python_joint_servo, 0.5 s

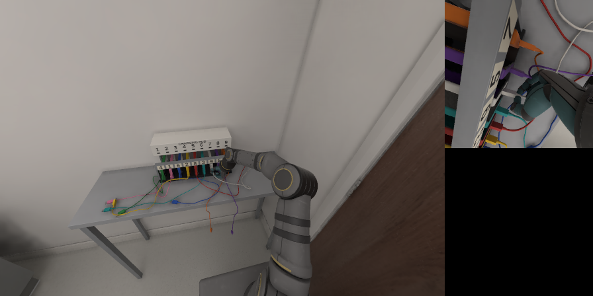R joints 35 46 46 87 -9 42 121, 602 82 911, 46 79 -41, -16 -38 -91, 0, tips 14 33 89, 16 43 91, 6 38 52. Torso joints 516. Base. Camera 25 141 1504, 79 -17 -59, -21 -98 0
arm.servo_j([0.604, 0.802, 0.796, 1.512, -0.161, 0.726, 2.109])
arm.gripper.move(0.000)
arm.move_thumb(0.014, 0.033, 0.089)
arm.move_index(0.016, 0.043, 0.091)
arm.move_middle(0.006, 0.038, 0.052)
torso.move(0.516)
base.move(0.000, 0.000, 0.000)

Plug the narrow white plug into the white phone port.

arm.servo_j([0.628, 0.788, 0.807, 1.528, -0.153, 0.731, 2.094])
arm.gripper.move(0.016)
arm.move_thumb(0.014, 0.020, 0.091)
arm.move_index(0.014, 0.061, 0.092)
arm.move_middle(0.006, 0.036, 0.062)
